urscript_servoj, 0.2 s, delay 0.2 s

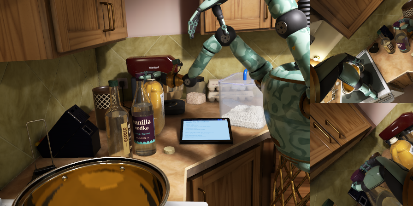R joints 144 2 -18 111 14 57 93, 540 -330 1250, 99 17 3, 17 -99 0, 32, tips 13 16 104, 18 60 105, 3 61 105. L joints 163 -14 64 25 135 108 -142, 329 -12 1414, 0 0 -100, -100 0 0, 81, tips 13 10 103, 18 -89 104, 3 -89 105. Torso joints 786. Camera 514 840 1448, -2 -97 -26, -100 4 -7
servoj([2.5071, 0.0268, -0.3191, 1.9385, 0.2428, 0.9923, 1.6179]) # right
rq_move(155) # right
set_thumb([0.013, 0.016, 0.104]) # right
set_index([0.018, 0.060, 0.105]) # right
set_middle([0.003, 0.061, 0.105]) # right
servoj([2.8383, -0.2479, 1.1156, 0.4277, 2.3617, 1.8872, -2.4787]) # left
rq_move(0) # left
set_thumb([0.013, 0.010, 0.103]) # left
set_index([0.018, -0.089, 0.104]) # left
set_middle([0.003, -0.089, 0.105]) # left
set_torso([0.786])

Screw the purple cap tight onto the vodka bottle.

servoj([2.5057, 0.0323, -0.3206, 1.9383, 0.2358, 0.9948, 1.6213]) # right
rq_move(202) # right
set_thumb([0.013, 0.017, 0.104]) # right
set_index([0.018, 0.059, 0.105]) # right
set_middle([0.003, 0.059, 0.105]) # right
servoj([2.8339, -0.2535, 1.1145, 0.4181, 2.3607, 1.8886, -2.4820]) # left
